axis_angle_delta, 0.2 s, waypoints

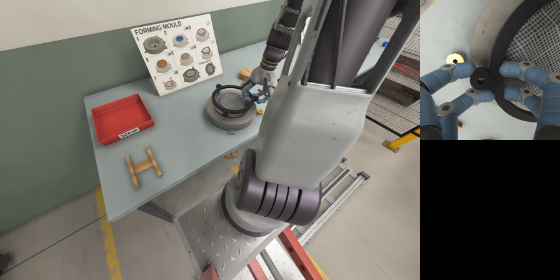R 611 -290 73, 5 14 -99, 59 80 15, 25, tips 18 -23 130, 18 18 129, -18 24 129, -18 -1 127. Base. Camera 284 151 490, 48 -31 -82, -54 -84 0

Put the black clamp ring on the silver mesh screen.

position: 0.0 0.0 -0.1; rotation: 0.88 -0.47 0.05 0.3; gripper: 1.0; thumb: 0.0 1.6 -0.7; index: 0.0 -2.3 -1.6; middle: 0.1 -2.1 -1.1; ring: 0.1 1.0 -0.5
base: 0.0 0.0 0.0
